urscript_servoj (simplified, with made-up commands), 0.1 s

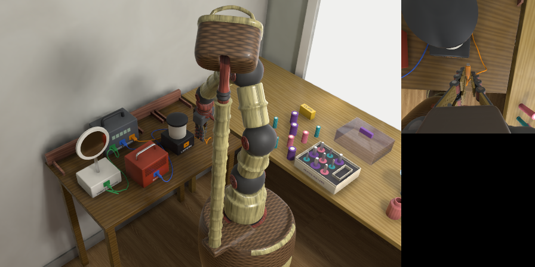R joints 12 -11 32 118 -6 28 -23, 458 -101 881, 20 -9 -98, 26 -96 14, 12. Torso joints 98. Base. Camera -784 827 2221, 61 -45 -65, -58 -81 2
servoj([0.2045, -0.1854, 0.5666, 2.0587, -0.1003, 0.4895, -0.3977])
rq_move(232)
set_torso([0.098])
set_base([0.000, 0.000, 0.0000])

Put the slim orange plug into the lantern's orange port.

servoj([0.1257, -0.1142, 0.5723, 2.0282, -0.0938, 0.5977, -0.2633])
rq_move(242)
set_base([0.000, 0.000, 0.0002])
